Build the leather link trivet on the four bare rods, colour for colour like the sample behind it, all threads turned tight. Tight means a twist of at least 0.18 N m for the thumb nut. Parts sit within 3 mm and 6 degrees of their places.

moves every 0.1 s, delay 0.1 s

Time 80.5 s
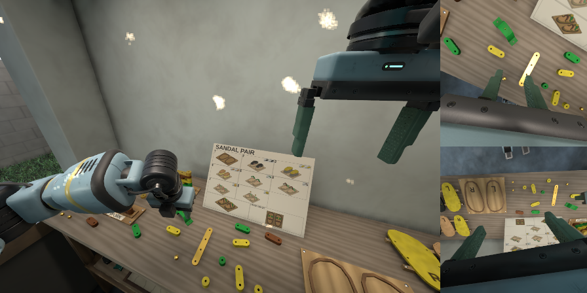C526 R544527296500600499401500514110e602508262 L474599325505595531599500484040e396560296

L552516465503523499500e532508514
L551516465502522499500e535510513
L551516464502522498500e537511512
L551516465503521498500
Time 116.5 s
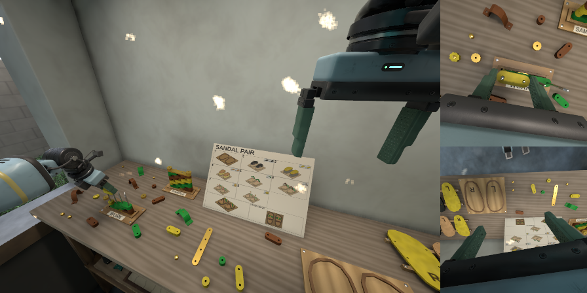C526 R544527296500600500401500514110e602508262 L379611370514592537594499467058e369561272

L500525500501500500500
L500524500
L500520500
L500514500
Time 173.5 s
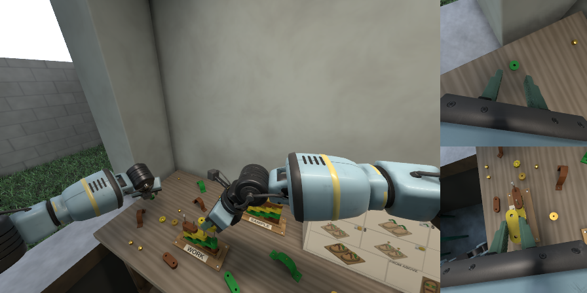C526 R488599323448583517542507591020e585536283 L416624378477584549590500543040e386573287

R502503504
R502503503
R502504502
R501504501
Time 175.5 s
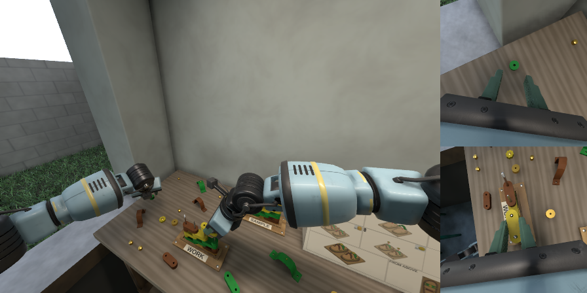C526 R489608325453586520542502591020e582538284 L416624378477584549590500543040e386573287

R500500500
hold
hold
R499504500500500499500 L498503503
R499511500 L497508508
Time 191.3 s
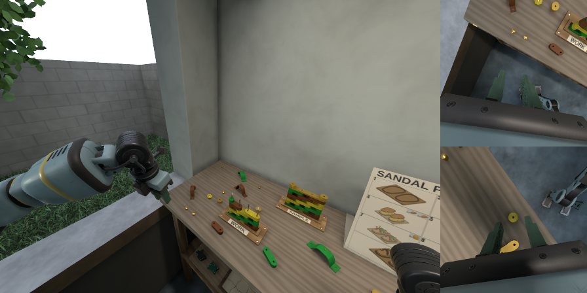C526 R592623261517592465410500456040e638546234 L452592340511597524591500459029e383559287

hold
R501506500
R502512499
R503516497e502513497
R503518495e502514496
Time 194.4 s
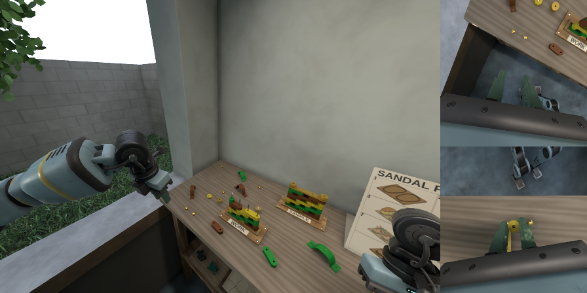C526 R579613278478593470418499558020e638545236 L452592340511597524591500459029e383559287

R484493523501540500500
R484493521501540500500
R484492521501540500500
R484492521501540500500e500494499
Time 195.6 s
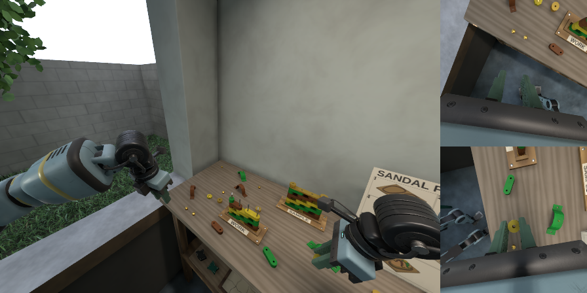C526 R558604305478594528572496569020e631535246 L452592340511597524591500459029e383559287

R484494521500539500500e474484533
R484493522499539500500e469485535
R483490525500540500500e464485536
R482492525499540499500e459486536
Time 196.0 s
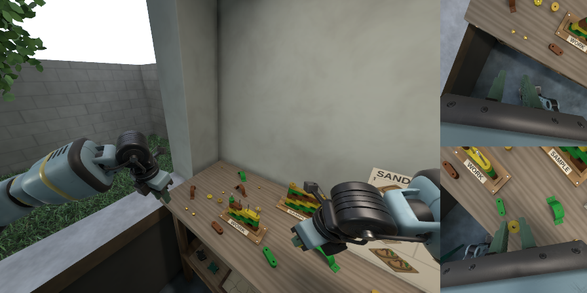C526 R551601315498594535598496518020e618528261 L452592340511597524591500459029e383559287

R481492526499540499500e455489535
R480491527500540500500e452491532
R479492529500539500500
R479496529500535500500
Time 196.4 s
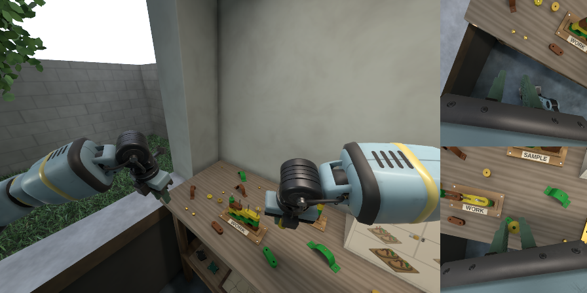C526 R543597326518594529592495460020e597524274 L452592340511597524591500459029e383559287

R479499528500528500500
R480502526500515500500
R483504523
R488505518
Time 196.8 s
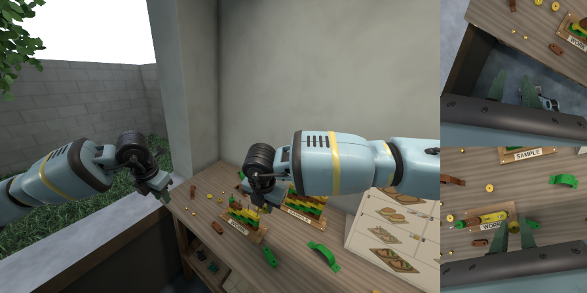C526 R535597336525594522578494437020e584527280 L452592340511597524591500459029e383559287

R492505512
R496503506
hold
hold
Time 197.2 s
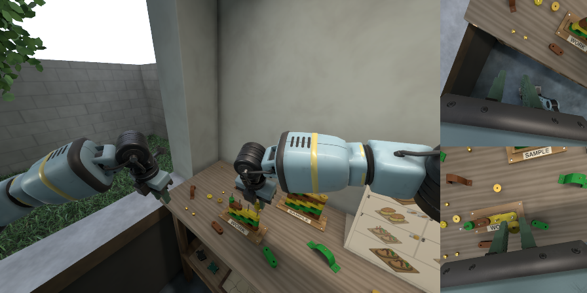C526 R531599340525594523578495438020e578529283 L452592340511597524591500459029e383559287

hold
R501501501
R502502503
R503503505500501500500
R503503505
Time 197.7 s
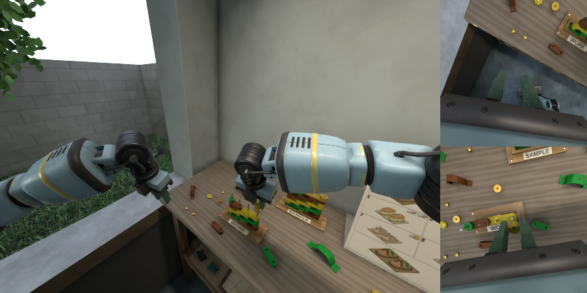C526 R532599341525594523578495438020e578530283 L452592340511597524591500459029e383559287

R502503504501500500500
R502503504
R502503503
R502504502
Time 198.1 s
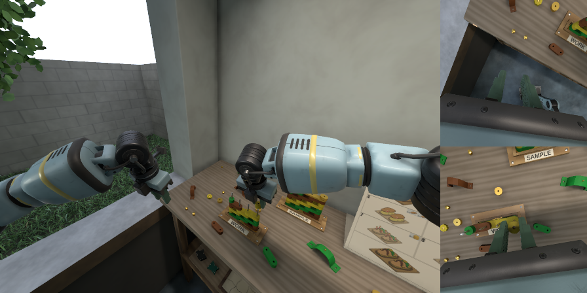C526 R533600343525594524578495437020e578531283 L452592340511597524591500459029e383559287

R501504501
R501503501
R500503500
R500504500
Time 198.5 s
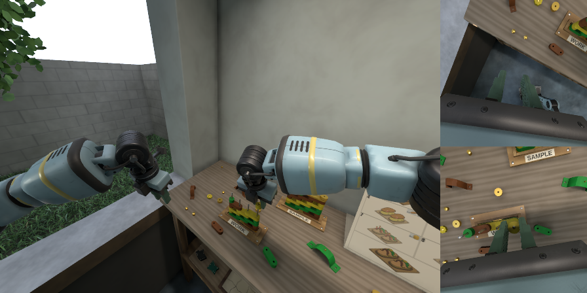C526 R534602344525594524578495437020e578532284 L452592340511597524591500459029e383559287

R500504500
R500504501
R499504501
R499503501
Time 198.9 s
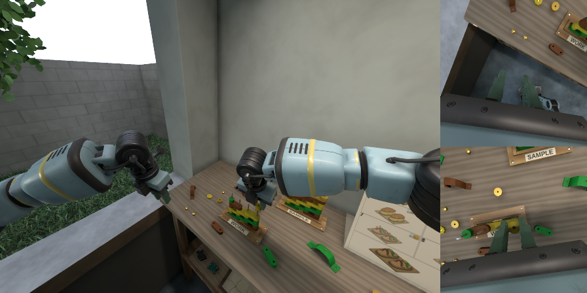C526 R533603344525594524578495437020e578533284 L452592340511597524591500459029e383559287

R499502501501500498500
R499502501501500497500
R498502500502500496500
R498502499503500497500
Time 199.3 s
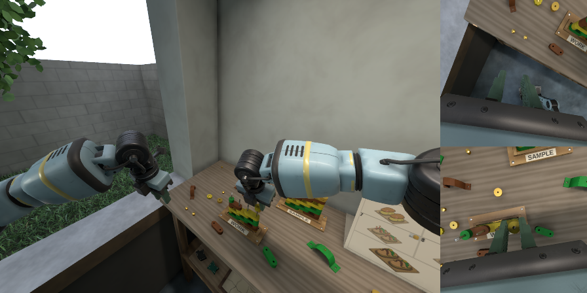C526 R533605344528593525577494437020e575533285 L452592340511597524591500459029e383559287

R499502499503500498500
R500501499503500498500
R499502498503500499500
R499502499503500500500
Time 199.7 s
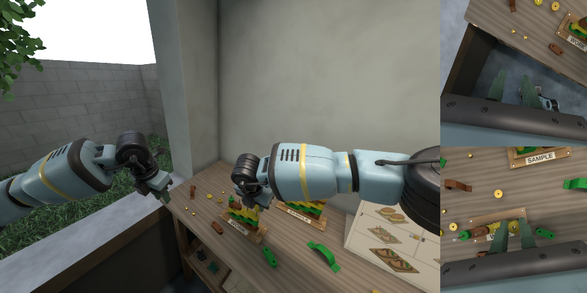C526 R533605344531591528577494437020e575533284 L452592340511597524591500459029e383559287

R501504499502500502500
R502505500500500504500
R502506500499500504500
R502505500500500504500
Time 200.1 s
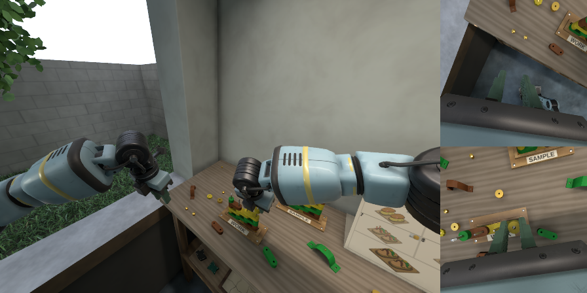C526 R533607344528591531577498437020e577534284 L452592340511597524591500459029e383559287

R501503500
R501501500
R500501500499500500500
hold
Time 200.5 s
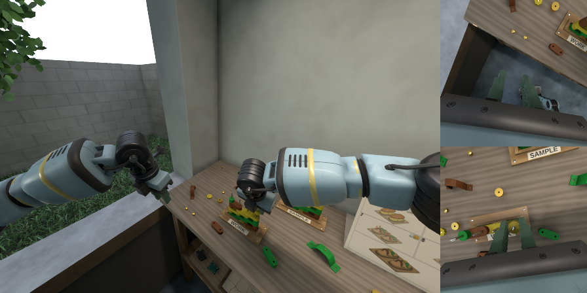C526 R533608344525592531577500437020e579534284 L452592340511597524591500459029e383559287

hold
R500506500
R500512500e499502500
R500513500500500501500
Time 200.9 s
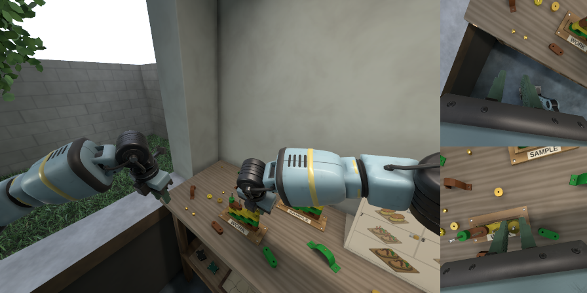C526 R533609344525592530577500437020e579535284 L452592340511597524591500459029e383559287

R500509500
R500506499
hold
hold
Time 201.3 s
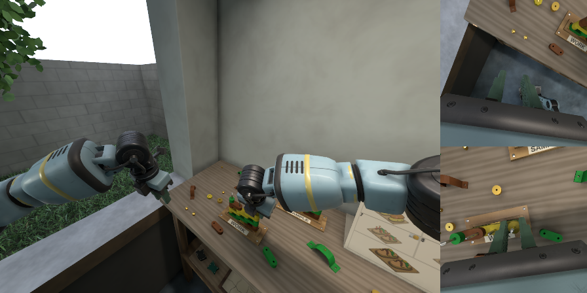C526 R533614344524592530577501437020e578536285 L452592340511597524591500459029e383559287

R500501500
R500501500500500500510 L500500500500500500540
R500501500500500500508 L500500500500500500540
L500500500500500500538
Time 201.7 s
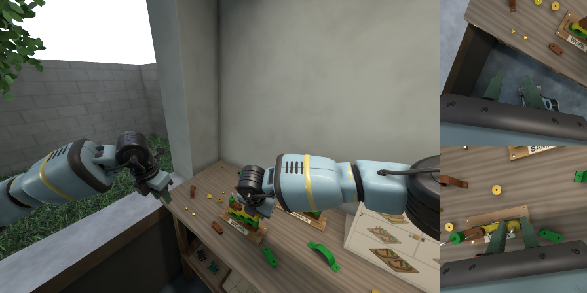C526 R533614344524592530577500437029e578537285 L452592340511597524591500459050e383559287

hold
hold
hold
hold
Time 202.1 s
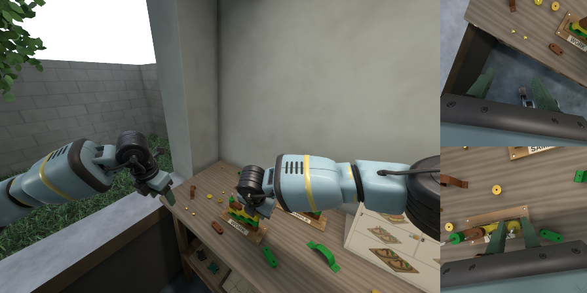C526 R533614344524592530577501437028e578537285 L452592340511597524591500459073e383559287

hold
R500498500 L502501500
R500490500 L510505500501502500500
R500479500 L520511501501505499500
R500465500 L533518501503509498500
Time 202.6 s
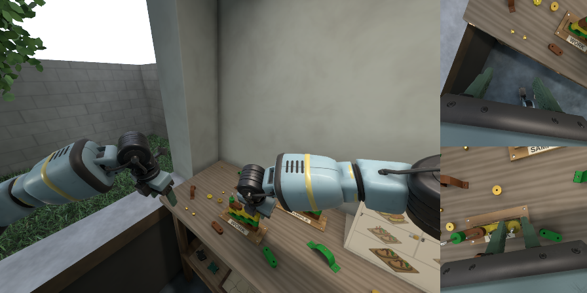C526 R533611344524592530577501437028e579534284 L455593340511596524590500457073e385560289

R503458498 L543523501504512498500
R518467488 L551528501505516497500
R536482477500501500500 L554530502505518496500
R548496470500502500500e546488477 L551531501504516496500
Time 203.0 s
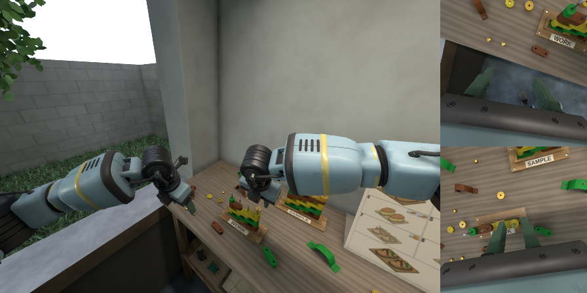C526 R539596340524592531577501437028e589526279 L474604341520594527580500440073e396568295

R551504467500503500500e548492473 L544531502504513496500
R551508465e547498471 L532530503503508498500
R551508465499502500500e548502467 L523527504501503499500
R552509466499503500500e545504464 L514522503
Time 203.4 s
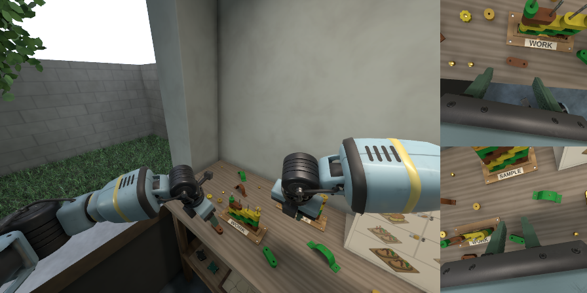C526 R561597326525592531575501434028e610524266 L491617342528592527569500428073e406575298

R552509466499503500500e543505460 L507517502
R552508466500503500500 L502509501
R551508466500503499500
R551509465499503499500e538526450 L500501500
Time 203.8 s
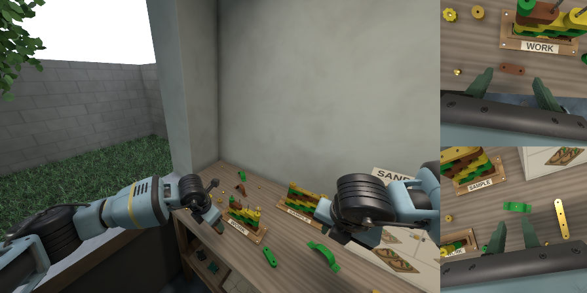C526 R583601311526592529573501431028e628528247 L494623343528592527569500428073e407577298

R551508466499503500500
R553509466500503500500e529533440
R553509465500503499500
R552508465500504499500
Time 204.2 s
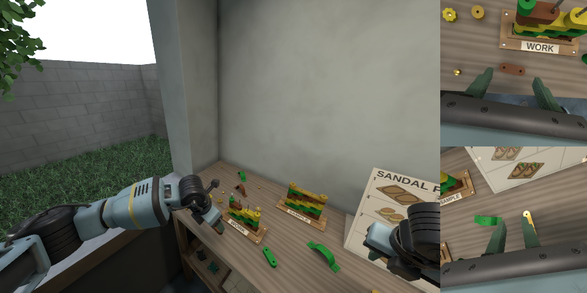C526 R603605299527592528570501429028e639539229 L494623343528592527569500428073e407577298

R552508466
R552509466499503500500
R552508466499503499500
R552508466500503499500
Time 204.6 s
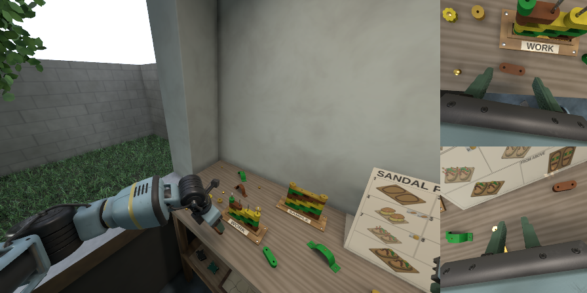C526 R628609282529592526566501425028e643555195 L494623343528592527569500428073e407577298

R550509467e488525452
R545511471500502500500e487523463
R540514476
R531518484500501499500 L500499501
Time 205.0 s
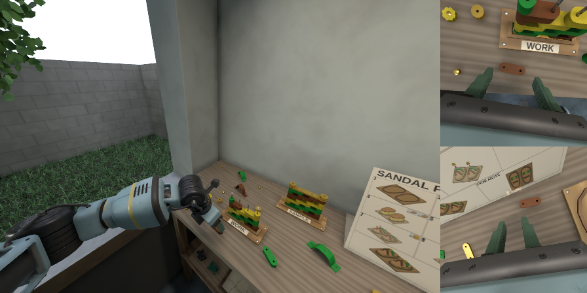C526 R649614270529592526564501423028e639565178 L494623344528592527569500428073e408577298

R522522489
R514518496
R507515499
R503508501
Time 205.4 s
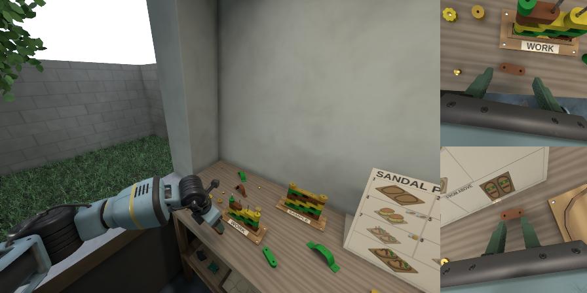C526 R658622266530592525564500423028e638565176 L494624344528592527569500428073e408577298

hold
R500500500
hold
L500501500
L501508502
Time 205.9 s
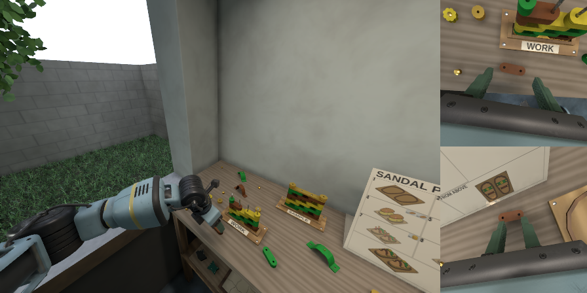C526 R658624266530592525564500423028e638565176 L494624344528592527569500428073e408577298

L503516504
L505521505
L505521506
L504517505
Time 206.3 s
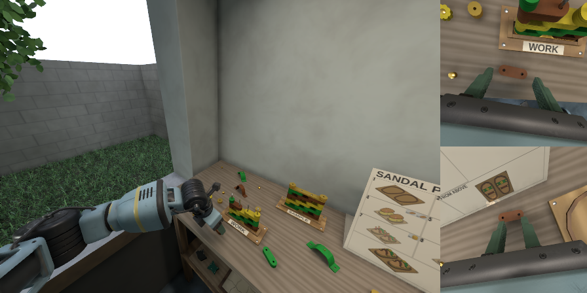C526 R658624266530592525564500423028e638565176 L495631345528592527569500428073e410581297

L503512503
L502506501
hold
L500500500
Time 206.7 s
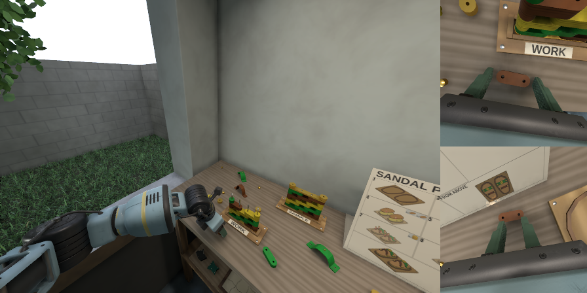C526 R658624266530592525564500423028e638565176 L496635347528592527569500428073e412582297

hold
L500500500500500500460
L500500500500500500460
L500500500500500500460
L500500500500500500460
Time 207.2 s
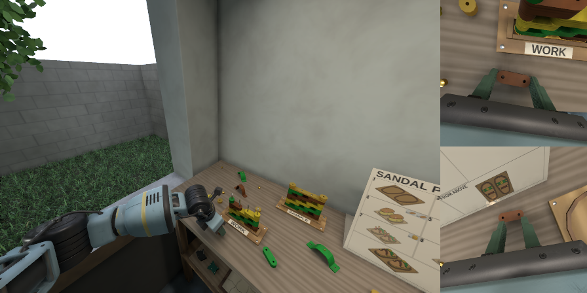C526 R658624266530592525564500423028e638565176 L496635347528592527569500428058e412582297

L500498500500500500490
L500490500500500500490
L500479501500500500490
L503466501500499500500
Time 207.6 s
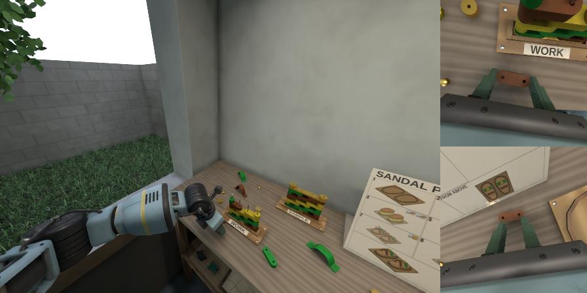C526 R658624266530592525564500423028e638565176 L496631347528592527569500428058e411581298

L506456501500497500500
L514449501500495500500e512475513
L520448501500493500500
L525453501500493500500
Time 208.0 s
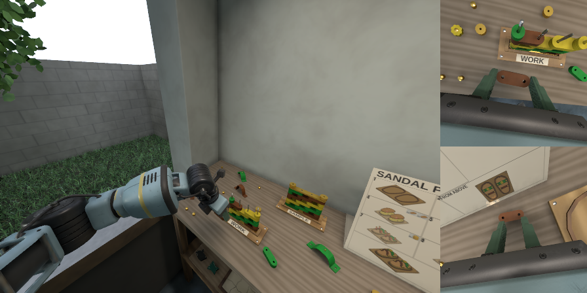C526 R658623266530592525564500423028e638565175 L502609346526592529574500433058e416570302

L528460502500494500500
L529478501
L528489501501499500500
L523499502
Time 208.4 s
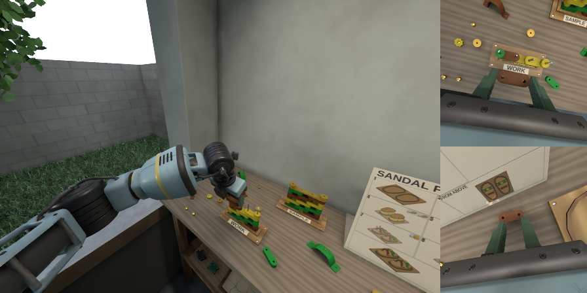C526 R658623266530592525564500423028e638565175 L514598347525592530578500437058e429564306

L516503501
L508503501500500500500
L503501500
hold
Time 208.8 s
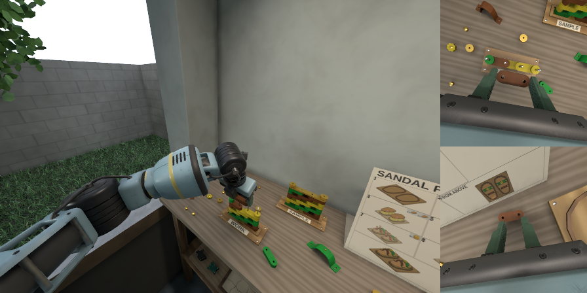C526 R658623266530592525564500423028e638565175 L518598347525592530578500437058e433564306

hold
L500501501
L501501503
L503501504
L504501505
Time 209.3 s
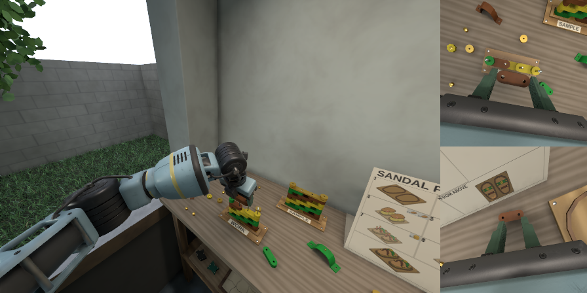C526 R658623266530592525564500423028e638565175 L519599348525592530578500437058e434564306

L503502505500500499500
L503502504
L503501504
L504501505
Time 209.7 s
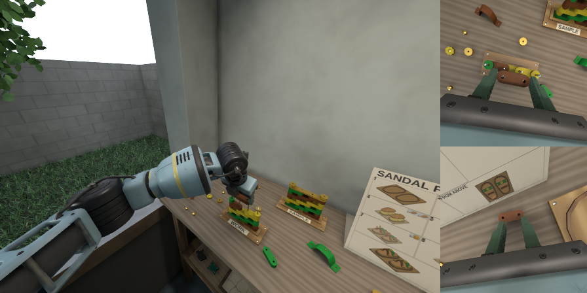C526 R658623266530592525564500423028e638565175 L520599350525592530578499437058e436564306

L503502505500499499500
L503503504
L503503504
L502503502
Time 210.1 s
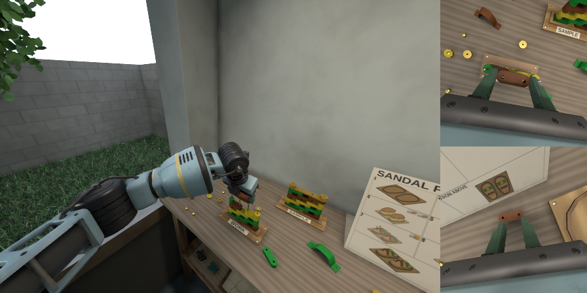C526 R658623266530592525564500423028e638565175 L522600352526592530578498438058e437564306

L501504501
L500504500
L500504500
L500503500
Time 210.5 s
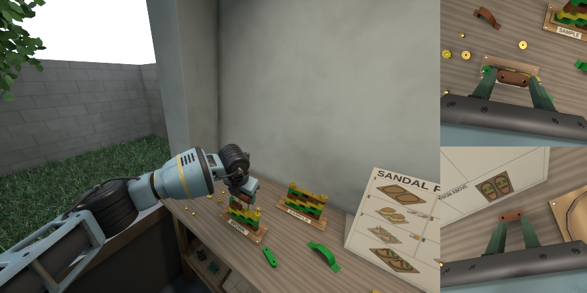C526 R658623266530592525564500423028e638565175 L522602353526592530578498438058e438565306

L500503500
L500503500
L500503500
L499503500
